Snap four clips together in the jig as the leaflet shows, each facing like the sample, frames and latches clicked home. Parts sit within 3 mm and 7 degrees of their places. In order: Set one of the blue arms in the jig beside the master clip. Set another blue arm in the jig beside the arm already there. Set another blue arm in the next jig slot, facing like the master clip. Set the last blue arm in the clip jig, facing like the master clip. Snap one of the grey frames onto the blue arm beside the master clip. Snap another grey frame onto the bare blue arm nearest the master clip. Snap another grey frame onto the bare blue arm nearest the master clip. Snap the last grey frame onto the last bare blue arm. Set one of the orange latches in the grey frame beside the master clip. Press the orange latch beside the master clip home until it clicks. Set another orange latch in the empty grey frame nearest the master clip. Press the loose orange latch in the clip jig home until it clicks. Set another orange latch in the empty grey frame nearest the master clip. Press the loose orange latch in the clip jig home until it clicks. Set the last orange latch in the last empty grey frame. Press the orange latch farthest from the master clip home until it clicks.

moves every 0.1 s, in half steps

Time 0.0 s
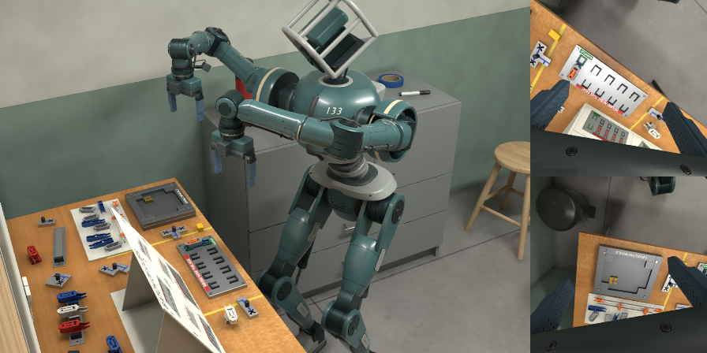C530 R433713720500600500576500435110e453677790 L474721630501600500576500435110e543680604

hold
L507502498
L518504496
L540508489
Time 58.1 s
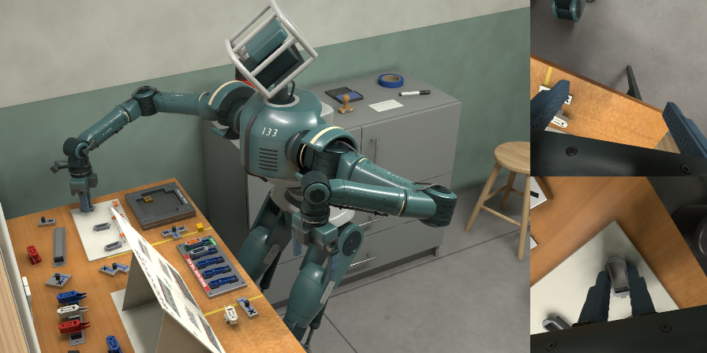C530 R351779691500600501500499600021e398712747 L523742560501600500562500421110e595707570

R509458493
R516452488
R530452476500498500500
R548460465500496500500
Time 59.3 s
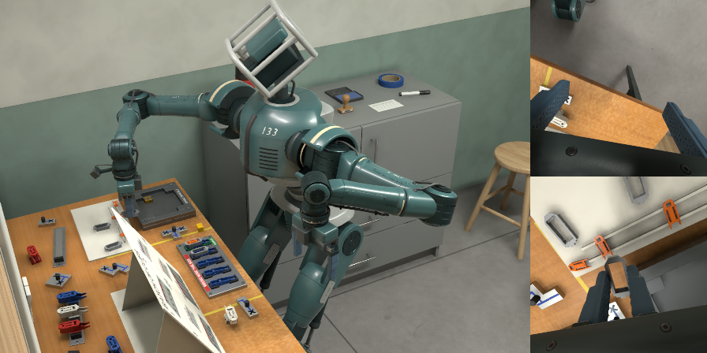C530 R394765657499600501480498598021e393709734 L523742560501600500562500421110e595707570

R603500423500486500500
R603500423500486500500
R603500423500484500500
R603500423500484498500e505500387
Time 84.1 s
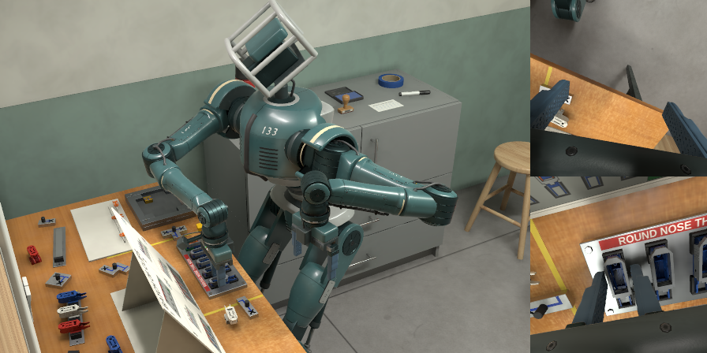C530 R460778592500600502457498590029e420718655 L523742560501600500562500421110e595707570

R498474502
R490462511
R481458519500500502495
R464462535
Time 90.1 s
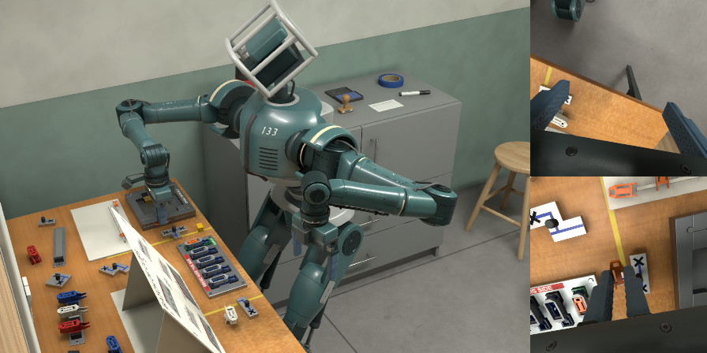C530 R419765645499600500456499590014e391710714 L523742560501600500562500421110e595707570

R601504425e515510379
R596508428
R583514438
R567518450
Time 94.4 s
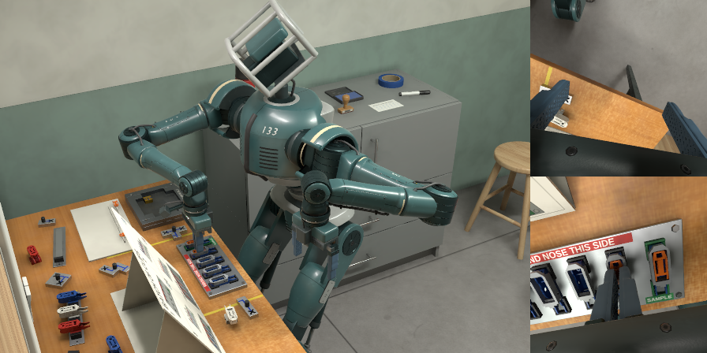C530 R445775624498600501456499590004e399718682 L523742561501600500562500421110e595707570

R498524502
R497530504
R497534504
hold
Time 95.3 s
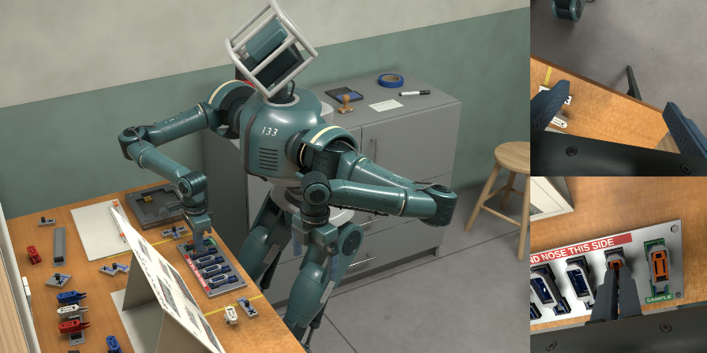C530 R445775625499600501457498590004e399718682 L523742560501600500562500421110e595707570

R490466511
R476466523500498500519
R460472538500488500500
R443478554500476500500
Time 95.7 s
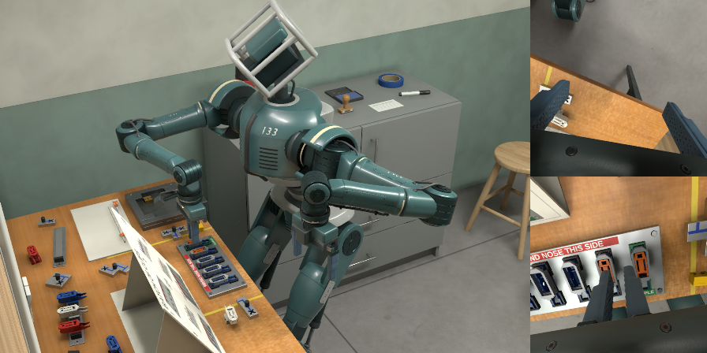C530 R440768629499600501453499588019e395714689 L523742560501600500562500421110e595707570

R428486572500460500500
R414492582500446500500
R409496587502440500500
R412500585502440500500e499482623
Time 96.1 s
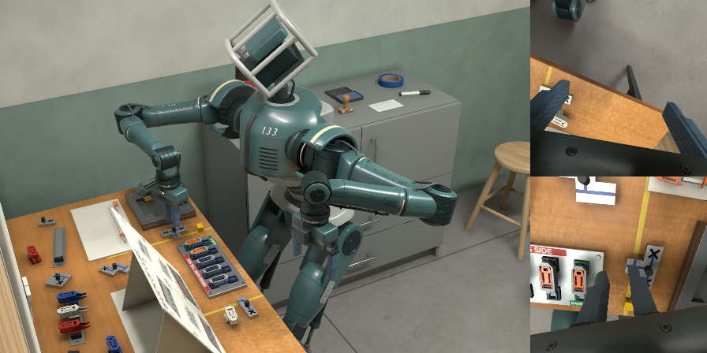C530 R423765647499600501425499566023e391711714 L523742561501600500562500421110e595707570

R412500585502440500500
R409500587500438500500
R409500587500438500500
R412502585502440502500
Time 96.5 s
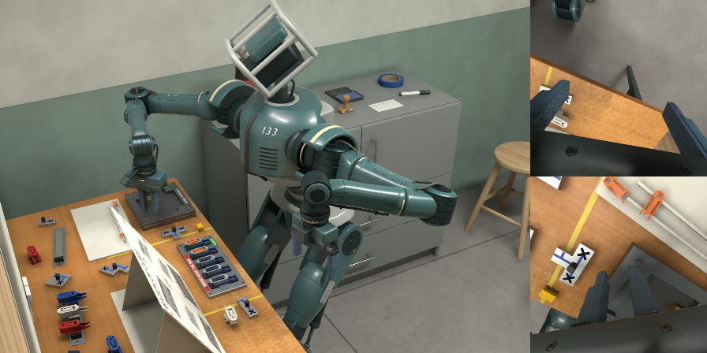C530 R404765666500600500404500527023e395708740 L523742561501600500562500421110e595707570

R410502585502440502500
R410502585502440500500
R410504585502440500500
R414508582502444500500
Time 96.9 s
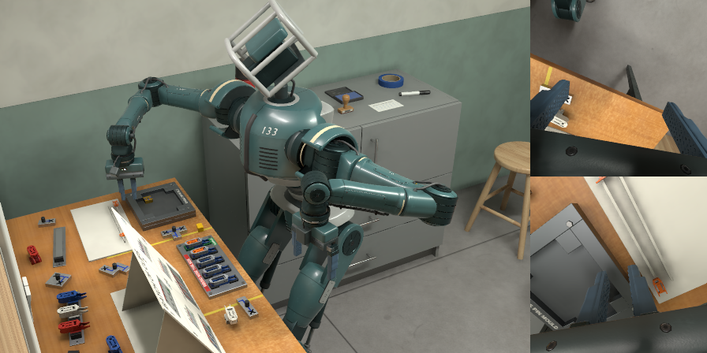C530 R385766685500600501401500484023e404707757 L523742561501600500562500421110e595707570

R424514571500458500500
R441520556500476502500
R465522533
R483522516
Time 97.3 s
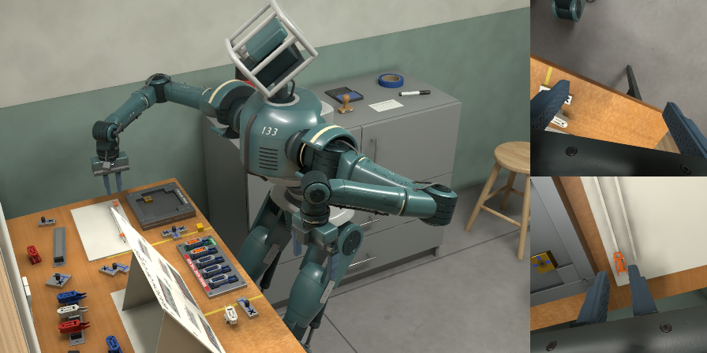C530 R372770697499600501407500464023e408707763 L523742561501600500562500421110e595707570

R495514505
R498506500
hold
hold
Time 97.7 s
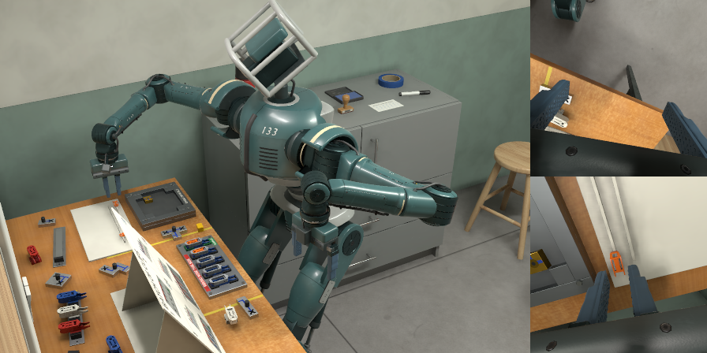C530 R371772698499600501407500464023e408708763 L523742560501600500562500421110e595707570

hold
R502506500
R502512500
R502520500500500498500
R502526498501500496500
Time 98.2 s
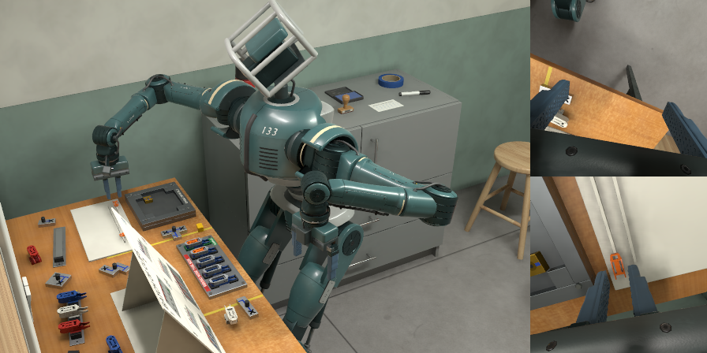C530 R372774698500600501407500464023e408708762 L523742560501600500562500421110e595707570

R500526498
R500520500
R502514500
R500510500
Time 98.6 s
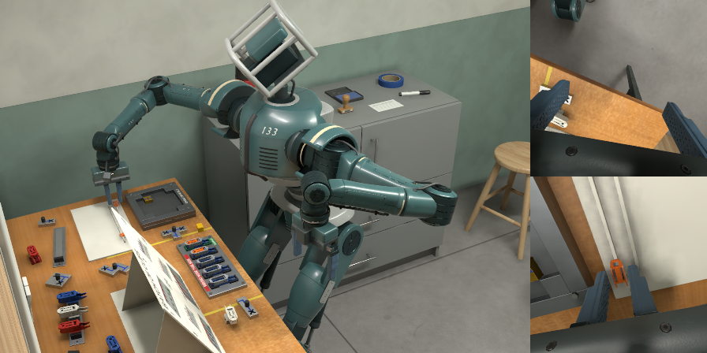C530 R372779698501600501407501464023e407709762 L523742560501600500562500421110e595707570

hold
R500502500
R500502500498500500489
hold
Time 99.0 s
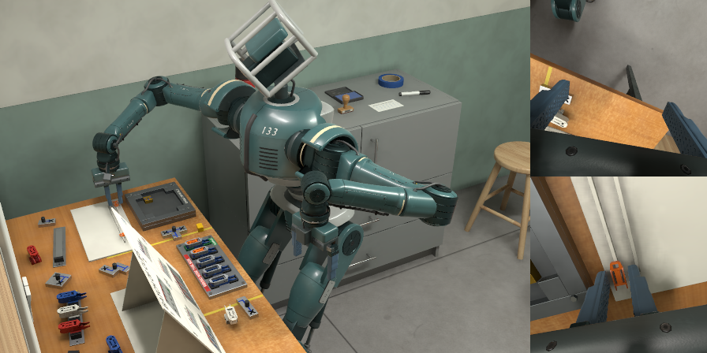C530 R372779698501600501407501464020e407709762 L523742560501600500562500421110e595707570

R500500500500500500500
hold
hold
hold
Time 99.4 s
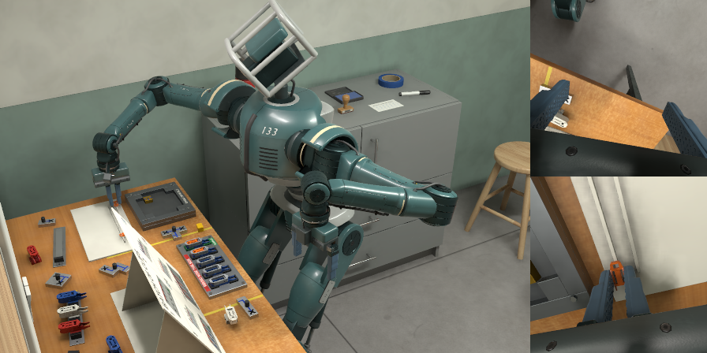C530 R372780698501600501407501464014e407709762 L523742560501600500562500421110e595707570

R500488500
R502474498
R507460493
R517454484500502500500
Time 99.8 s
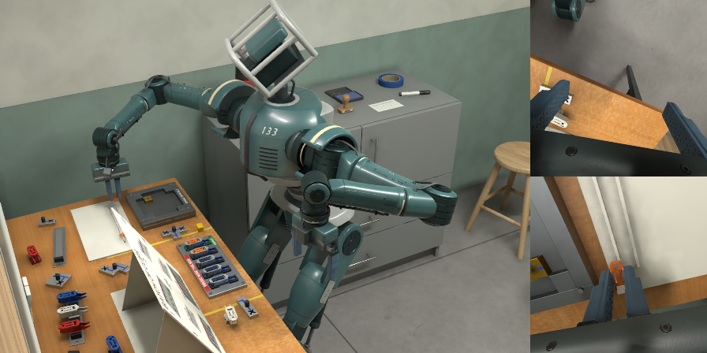C530 R373773697501600501407501464014e407708762 L523742560501600500562500421110e595707570

R529458470500510500500
R544466454500518500500e485490481
R560474439500528500500e477492468
R570482428500538500500e471496455
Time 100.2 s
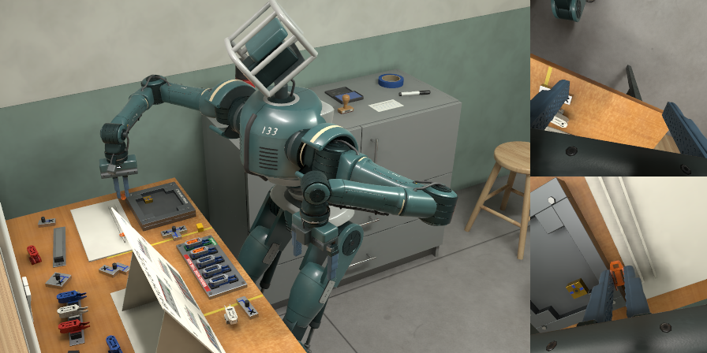C530 R383766685500600501402500480014e405707758 L523742561501600500562500421110e595707570

R579492419500548500500
R585496412500552500500
R589500409500554500500
R589500409500556500500
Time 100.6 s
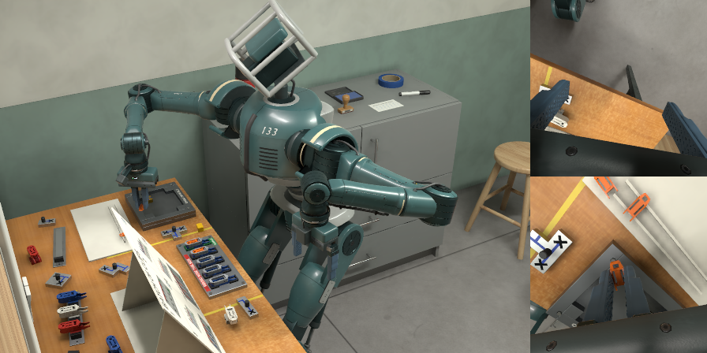C530 R401765666499600501402499518014e396708743 L523742560501600500562500421110e595707570

R589500409498556500500e469504390
R589500407498556500500 Le500500500
R589500409500554498500e487508375
R589500407498556498500
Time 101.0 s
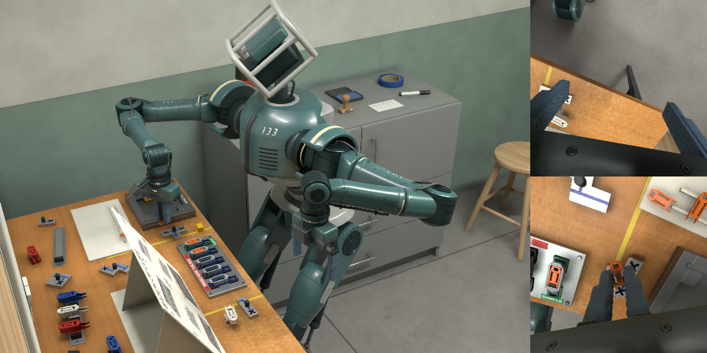C530 R421766645499600501416499555014e391709717 L523742560501600500562500421110e595707570

R587502410498554500500
R587500406500554502500
R589504409500554500500
R587508412498550500500
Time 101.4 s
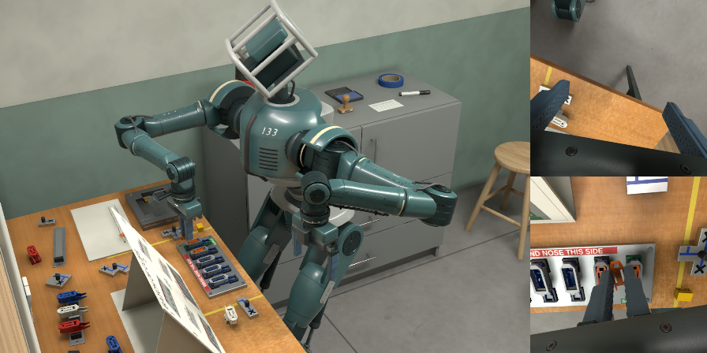C530 R439766625498600501445498583014e395712689 L523742560501600500562500421110e595707570

R575514423498536500500
R558520440498518500500
R534522463498508500500
R515522484
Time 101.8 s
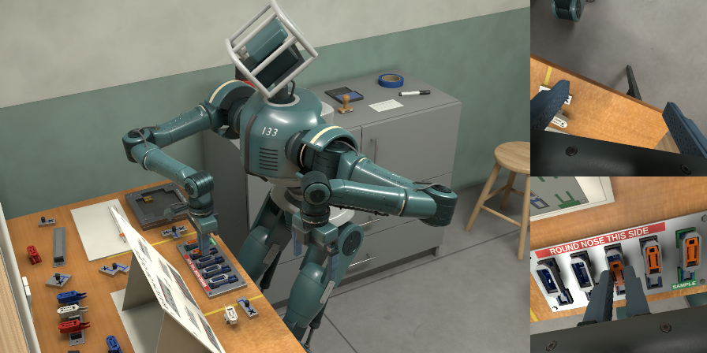C530 R450770614498600501456498590014e404715672 L523742560501600500562500421110e595707570

R505516495
hold
hold
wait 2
R498504500
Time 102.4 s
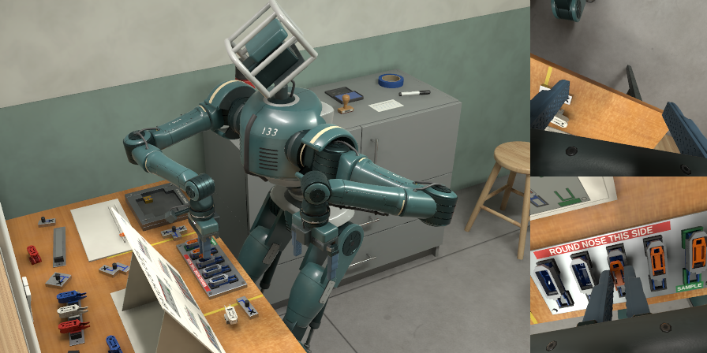C530 R450772614498600500456499590014e404716672 L523742560501600500562500421110e595707570

R498508500
R498508502
R498508502
R500508500
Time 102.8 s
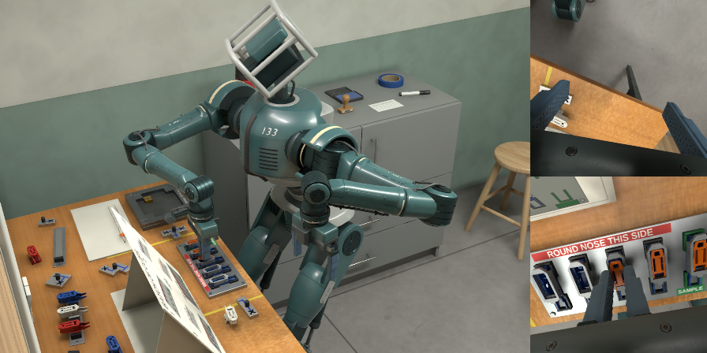C530 R450773614498600500456499590014e404717672 L523742560501600500562500421110e595707570

R500508498
R502508500
R500508500
hold
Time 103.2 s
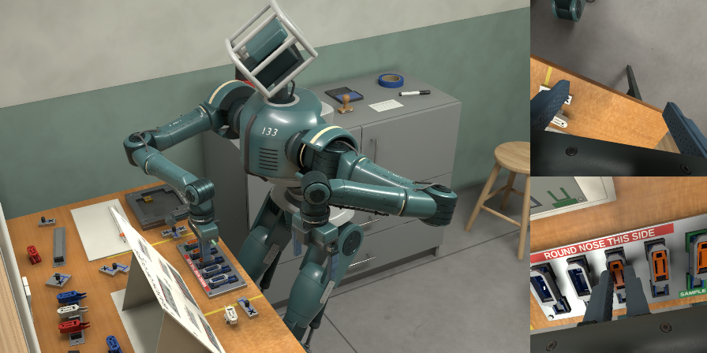C530 R450775614498600500456499590014e404718672 L523742560501600500562500421110e595707570

R500502500
hold
hold
R500500500500500500506
hold
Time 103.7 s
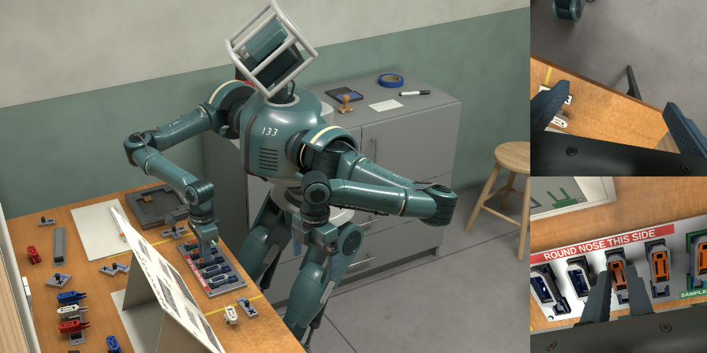C530 R450775614498600500456499590020e404718672 L523742560501600500562500421110e595707570

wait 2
R500498500
R500494500
R500492500
hold
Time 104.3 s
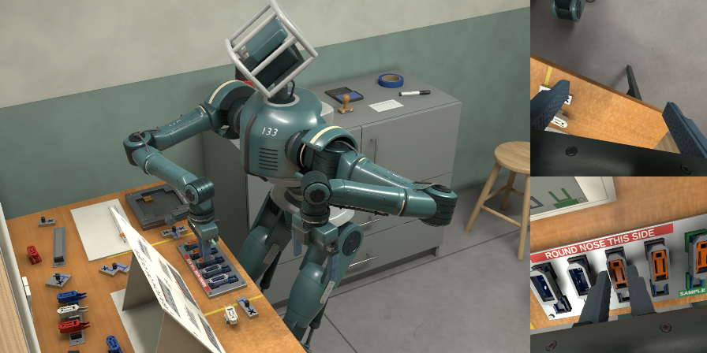C530 R450774614498600500456499590020e404717672 L523742560501600500562500421110e595707570

R500498500502502498500
R500498500502502498487
R500500500500500500500
hold
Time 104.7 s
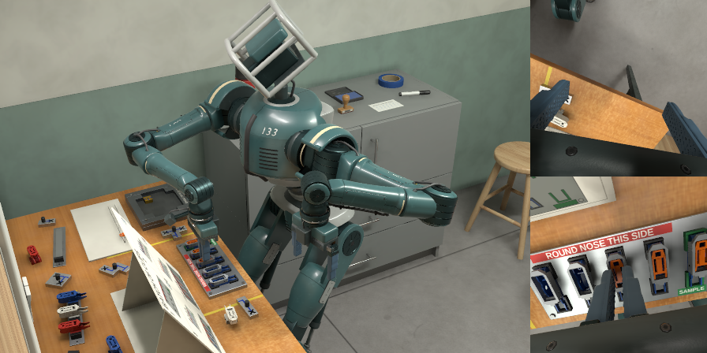C530 R450774614499600501457498590006e404717672 L523742560501600500562500421110e595707570

hold
hold
R500504500
R500510500
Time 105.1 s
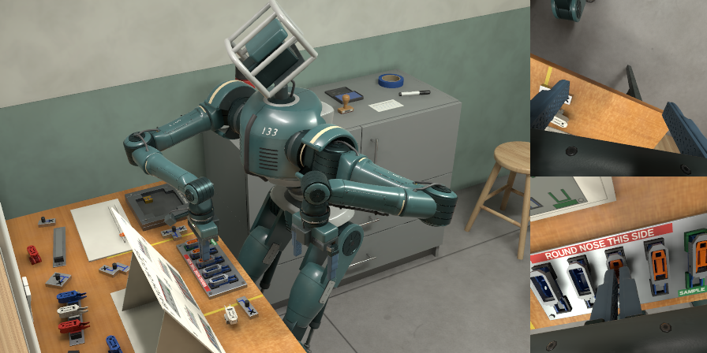C530 R450775614499600501457499590004e404717672 L523742560501600500562500421110e595707570

R500512500
R500512502
R500518502
R500524502
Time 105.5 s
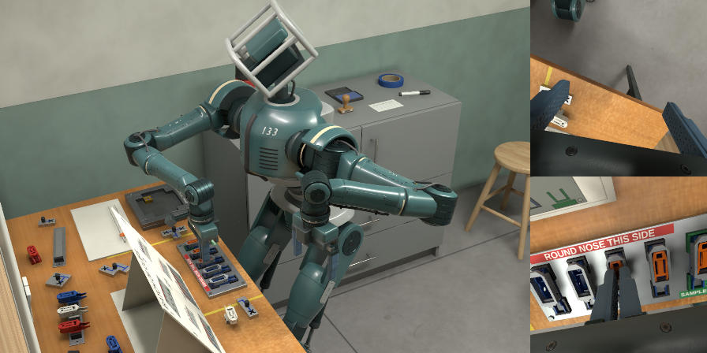C530 R450775614498600500457499590004e404718672 L523742561501600500562500421110e595707570

R499528504
R497532504
hold
hold
R500518502
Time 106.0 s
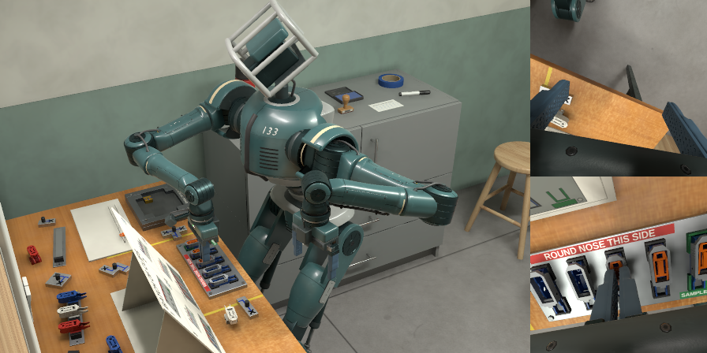C530 R450775614499600500456500590004e404718672 L523742561501600500562500421110e595707570

R500502502
R500490502
R500478502
R489468506
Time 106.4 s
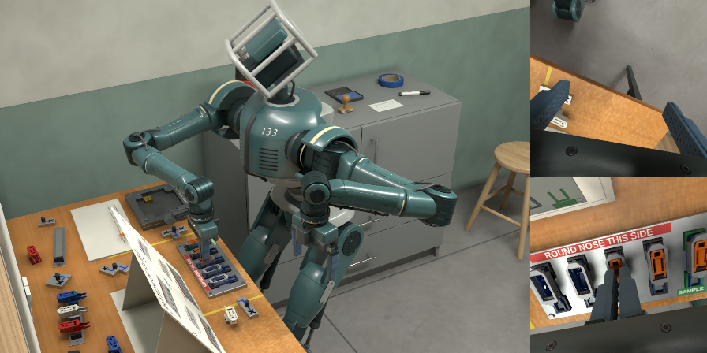C530 R450774614499600501457498590004e404717672 L523742560501600500562500421110e595707570

R475464514500500500519
R453468527
R435476540
R415486553500502500500
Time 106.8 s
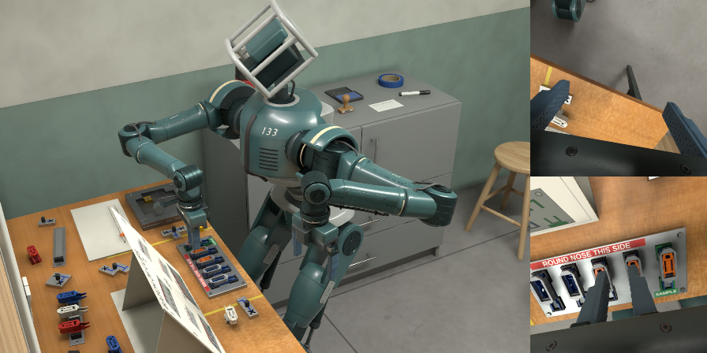C530 R441766620499600501457499590023e399713681 L523742560501600500562500421110e595707570

R401492562e460486601
R395496565500502498500e467486606
R394500567500502498500
R394502567500502500500
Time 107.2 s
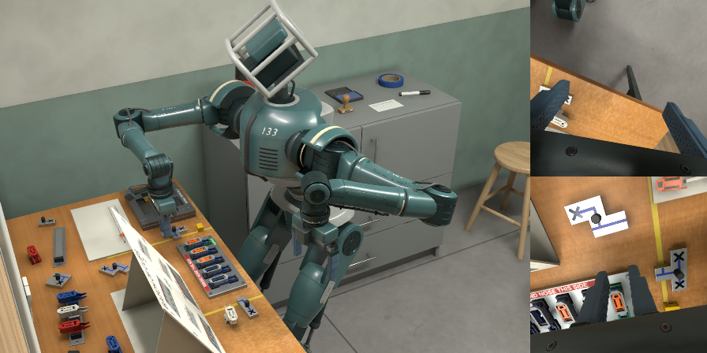C530 R419765634500600500458500591023e392711704 L523742560501600500562500421110e595707570

R397502565500502500500
R395506563
R402510560500502500500
R417516552
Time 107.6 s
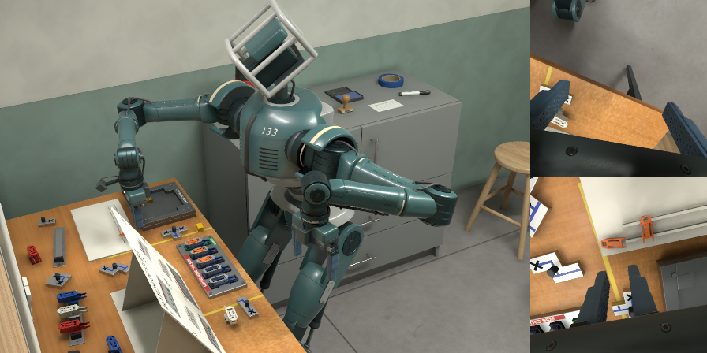C530 R397766648501600500459500591023e391711723 L523742560501600500562500421110e595707570

R435522540
R462524522
R482522509
R495514503
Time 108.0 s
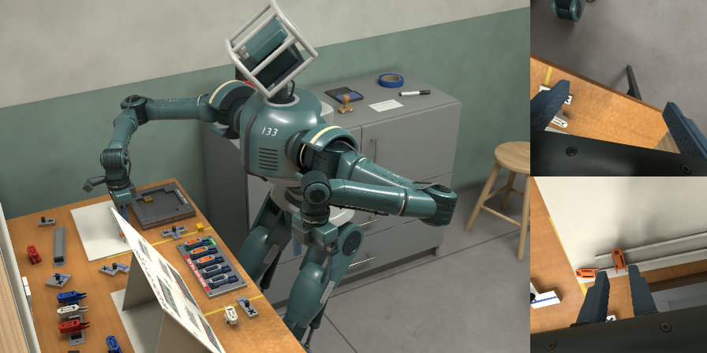C530 R388771654501600500459500591023e392712729 L523742560501600500562500421110e595707570

R500506500
hold
R500502500
hold
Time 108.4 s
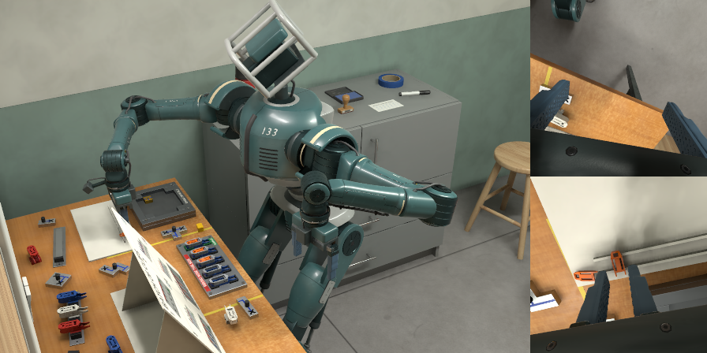C530 R387772654501600500459500591023e393713729 L523742560501600500562500421110e595707570

R500500500
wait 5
R500504498
R498510498
R498520500
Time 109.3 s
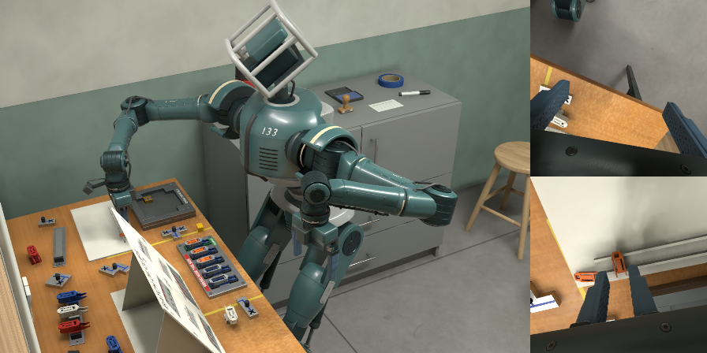C530 R387773654501600500460500591023e393713729 L523742560501600500562500421110e595707570

R498526500
R500524500500500502500
R500518500
R500512500
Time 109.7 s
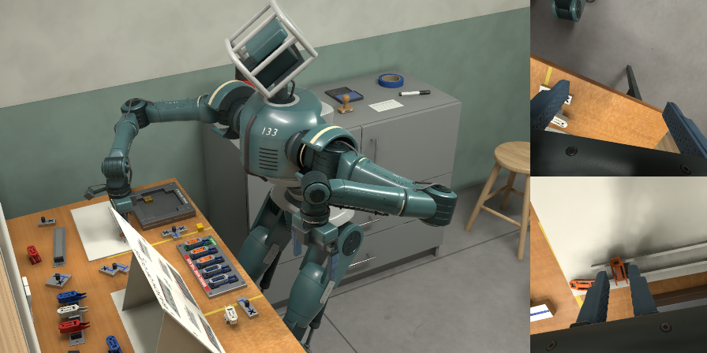C530 R387778654500600500459500591023e393715728 L523742560501600500562500421110e595707570

R500510500
R500506500
hold
hold
R500500500500500500488
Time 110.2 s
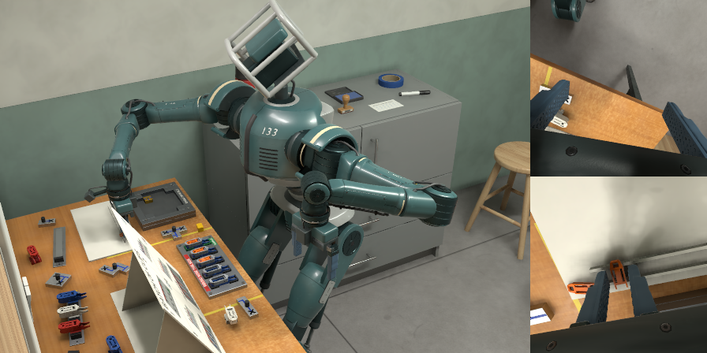C530 R387779654500600500459500591023e393715728 L523742560501600500562500421110e595707570

hold
hold
hold
hold
hold
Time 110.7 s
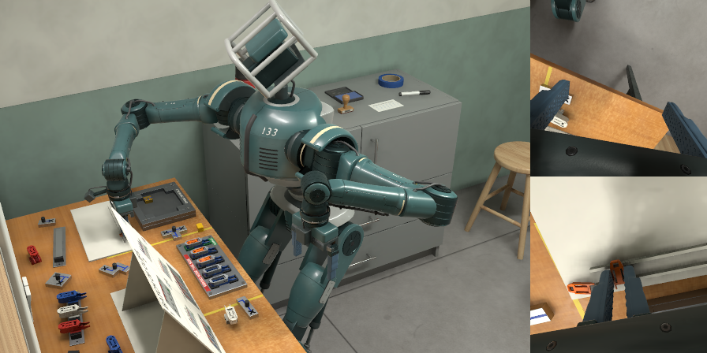C530 R387779654500600500459500591014e393715728 L523742560501600500562500421110e595707570

R500488500
R500474498e498482500
R509464495
R511466492
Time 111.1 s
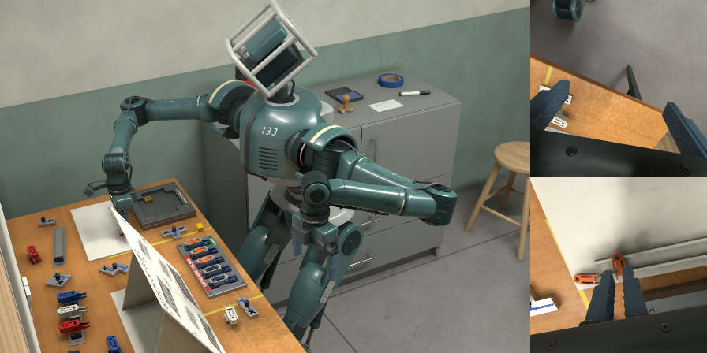C530 R388774654500600500460500591011e392713728 L523742560501600500562500421110e595707570

R507482495
hold
hold
R498504502500500500512
R498510502
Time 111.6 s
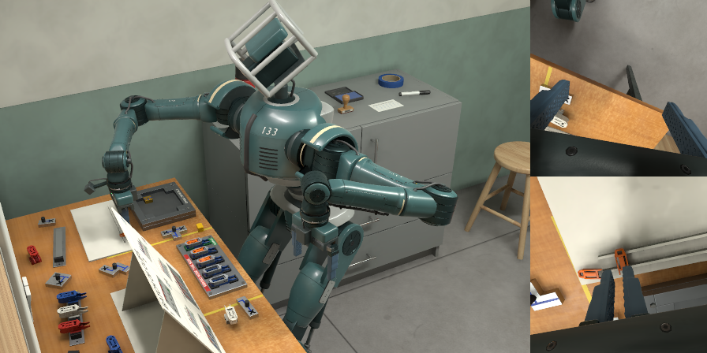C530 R388772653500600500459500591012e392712728 L523742560501600500562500421110e595707570

R493520503
R491526505
R495526505
R500520502
